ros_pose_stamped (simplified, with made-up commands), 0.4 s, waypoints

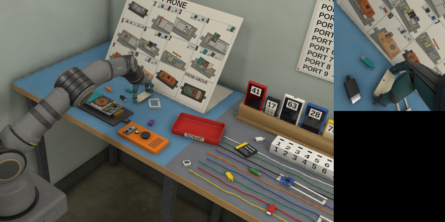R 679 30 12, 1 0 -100, 100 -1 1, 68, tips 12 0 105, 18 80 105, 3 81 105. Base. Camera -313 -739 804, 69 45 -56, 58 -81 7
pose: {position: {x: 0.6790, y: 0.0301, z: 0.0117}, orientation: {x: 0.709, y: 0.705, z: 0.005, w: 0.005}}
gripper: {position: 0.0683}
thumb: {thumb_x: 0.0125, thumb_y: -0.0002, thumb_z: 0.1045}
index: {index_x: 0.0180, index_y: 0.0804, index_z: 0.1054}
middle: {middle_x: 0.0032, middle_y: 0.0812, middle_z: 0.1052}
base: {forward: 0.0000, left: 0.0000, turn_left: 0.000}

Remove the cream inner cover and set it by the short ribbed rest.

pose: {position: {x: 0.6790, y: 0.0302, z: 0.0118}, orientation: {x: 0.709, y: 0.705, z: 0.005, w: 0.005}}
gripper: {position: 0.0742}
thumb: {thumb_x: 0.0123, thumb_y: -0.0035, thumb_z: 0.1043}
index: {index_x: 0.0181, index_y: 0.0828, index_z: 0.1054}
middle: {middle_x: 0.0032, middle_y: 0.0835, middle_z: 0.1052}
